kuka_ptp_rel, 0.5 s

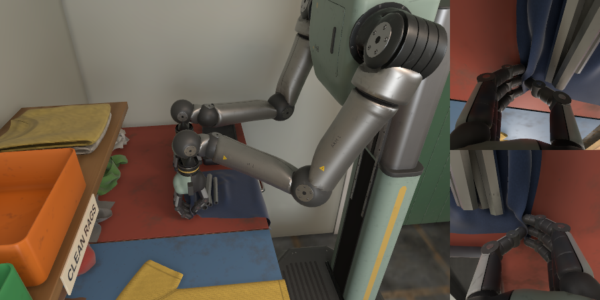R joints 14 0 -21 91 20 -104 -7, 521 -121 817, 1 0 -100, 99 14 1, 0, tips 0 -6 143, 23 6 144, 0 11 145, -23 4 143. L joints 19 2 -39 87 53 -105 -10, 508 75 816, 3 0 -100, -100 -9 -3, 2, tips 0 8 142, 23 -9 144, 0 -12 145, -23 -7 144. Torso joints 812. Base. Camera 444 830 1511, -5 -84 -54, -100 7 -3

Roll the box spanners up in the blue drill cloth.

L: GRIP(0.0)
L: SET_thumb({thumb_x 0.0, thumb_y -2.2, thumb_z -0.4})
L: SET_index({index_x 0.0, index_y 1.4, index_z 0.2})
L: SET_middle({middle_x 0.0, middle_y 1.6, middle_z -0.1})
L: SET_ring({ring_x 0.0, ring_y 1.2, ring_z -0.1})
